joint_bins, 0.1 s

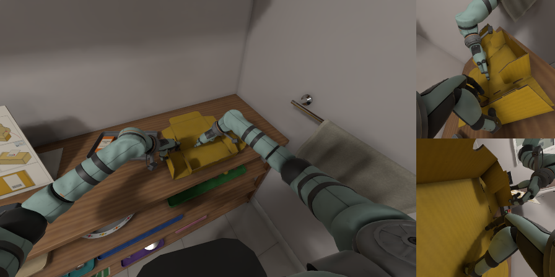R joints 46 28 -29 70 99 -78 -68, 571 -110 873, 42 12 -90, -23 97 2, 53, tips 13 -7 102, 13 80 106, 6 36 62. L joints 49 34 -47 99 69 -70 23, 501 36 918, 10 -3 -99, -57 82 -8, 23, tips 16 -15 90, 13 -65 91, 5 -37 62. Torso joints 291. Base. Head -13 43. Camera 110 -18 1420, 66 -17 -74, -23 -97 2

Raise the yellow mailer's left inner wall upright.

128 128 128 128 128 128 128 161 128 128 128 128 127 128 128 128 128 127 127 127 127 127 130 127 74 127 129 128 128 128 128 128 128 128 128 128 128 128 128 128
